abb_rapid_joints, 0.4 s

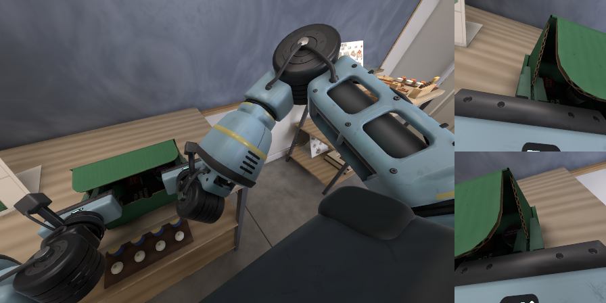R joints 139 14 -129 126 23 -91 134, 540 -76 98, 95 -2 -30, -3 -100 -3, 2. L joints 95 40 -86 132 -3 -93 89, 539 139 99, 96 2 -29, 3 -100 3, 2. Torso joints 404. Base. Camera 187 -41 430, 64 -37 -68, -50 -87 0
T_ROB_R: MoveAbsJ [138.7,13.6,-129.4,126.3,22.7,-91.4,133.8], vmax, fine, tool0;
T_ROB_R: g_MoveTo 2.4;
T_ROB_L: MoveAbsJ [94.6,40.0,-85.9,132.5,-2.9,-93.3,88.8], vmax, fine, tool0;
T_ROB_L: g_MoveTo 2.2;
Set_torso [404.2];
Set_base [0.0,0.0,0.0];

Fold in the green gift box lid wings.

T_ROB_R: MoveAbsJ [138.7,13.7,-129.4,126.4,22.3,-91.1,133.6], vmax, fine, tool0;
T_ROB_R: g_MoveTo 22.1;
T_ROB_L: MoveAbsJ [94.8,39.8,-85.8,132.3,-2.3,-93.1,88.5], vmax, fine, tool0;
T_ROB_L: g_MoveTo 0.0;
Set_base [-0.1,-0.1,0.0];
